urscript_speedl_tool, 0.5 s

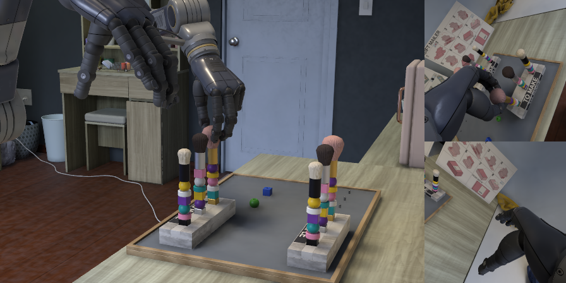R -102 100 704, 0 100 0, 92 0 -38, 96, tips 15 -12 123, 21 106 124, 4 106 125, -13 107 122, -28 104 102. L 2 225 1074, 0 100 1, -52 -1 85, 24, tips 15 -27 124, 23 -67 125, 6 -66 124, -9 -40 58, -21 -40 53. Base. Camera 1198, 0 22 98, 100 -1 0

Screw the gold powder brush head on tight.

speedl(in_tool([0.000, 0.000, 0.000, 0.00, 0.00, 0.00]), a=5) # right
rq_move(0) # right
set_thumb([0.000, 0.000, 0.000]) # right
set_index([0.000, 0.000, 0.000]) # right
set_middle([0.000, 0.000, 0.000]) # right
set_ring([0.000, 0.000, 0.000]) # right
set_little([0.000, 0.000, 0.000]) # right
speedl(in_tool([-0.002, -0.001, -0.001, 0.01, 0.00, 1.82]), a=5) # left
rq_move(230) # left
set_thumb([0.000, 0.000, 0.000]) # left
set_index([0.000, 0.000, 0.000]) # left
set_middle([0.000, 0.000, 0.000]) # left
set_ring([-0.002, -0.002, -0.003]) # left
set_little([-0.001, -0.002, -0.002]) # left
set_base([0.000, 0.000, 0.000])
